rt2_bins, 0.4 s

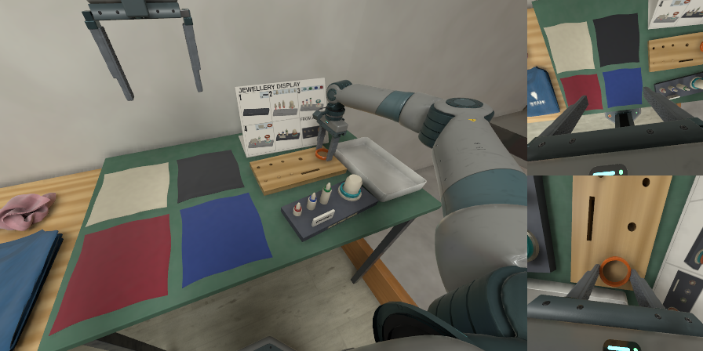R 696 -517 46, 0 0 -100, 100 1 0, 69. L 612 16 410, 0 0 -100, 0 -100 0, 128. Base. Head -20 43. Camera 135 -31 563, 68 -25 -69, -34 -94 0

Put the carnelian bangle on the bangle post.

0 125 129 171 128 128 128 122 128 128 128 128 128 128 0 128 128 128 128 128
